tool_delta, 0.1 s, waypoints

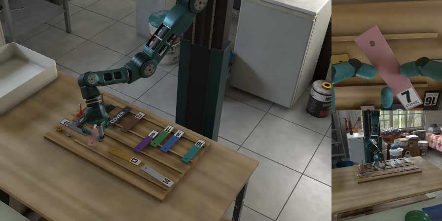R -245 1266 1360, 0 100 1, -41 0 91, 38, tips 0 -26 136, 27 15 137, -22 12 136. Base. Camera 1326, 2 64 77, 100 -3 0

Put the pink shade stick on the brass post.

R496519452500500501486t500501500i496498498m503498499 B500500500
